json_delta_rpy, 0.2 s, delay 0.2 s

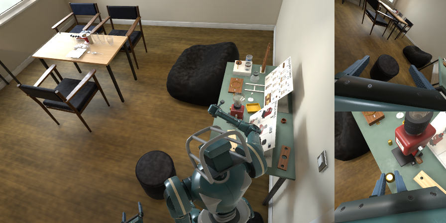R 573 -372 891, 29 -49 -82, -86 -51 0, 24. L 200 487 864, 93 -11 -35, 1 -95 32, 110. Base. Camera -302 267 2224, 63 -16 -76, -39 -91 -13

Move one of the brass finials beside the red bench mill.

{"right": {"position": {"x": -2.4, "y": -3.0, "z": -32.6}, "rotation": {"roll": -0.2, "pitch": 0.0, "yaw": -0.5}, "grip": 0.01}}
